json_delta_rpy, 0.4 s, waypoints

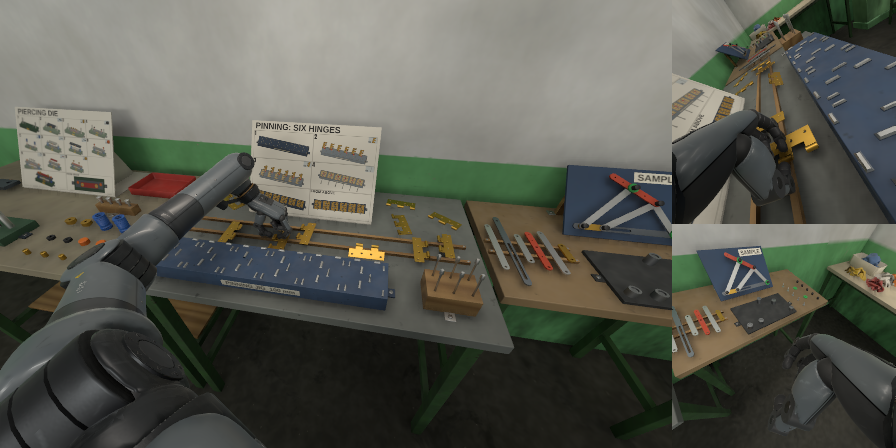R 519 -373 242, 0 43 -90, 77 -58 -28, 24, tips 17 19 107, 26 74 109, 6 44 75, -13 41 67. L 516 512 12, -7 -3 -100, -54 84 1, 5, tips 17 -31 108, 25 -62 109, 6 -44 75, -13 -40 67. Base. Head 33 39. Camera 123 46 524, 66 42 -62, 54 -84 0

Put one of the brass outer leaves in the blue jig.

{"right": {"position": {"x": 0.2, "y": -0.5, "z": 0.4}, "thumb": {"thumb_x": 0.1, "thumb_y": -0.2, "thumb_z": 0.0}, "index": {"index_x": -0.2, "index_y": 0.2, "index_z": 0.0}, "middle": {"middle_x": 0.0, "middle_y": 0.0, "middle_z": 0.1}, "ring": {"ring_x": 0.0, "ring_y": 0.0, "ring_z": 0.1}}, "left": {"position": {"x": -0.2, "y": 0.1, "z": -0.1}, "rotation": {"roll": -0.2, "pitch": -0.5, "yaw": 0.8}, "grip": 0.00, "thumb": {"thumb_x": 0.0, "thumb_y": -5.0, "thumb_z": 0.0}, "index": {"index_x": 0.0, "index_y": 5.0, "index_z": 0.0}, "middle": {"middle_x": 0.0, "middle_y": 0.0, "middle_z": -0.4}, "ring": {"ring_x": 0.0, "ring_y": 0.0, "ring_z": 0.8}}}
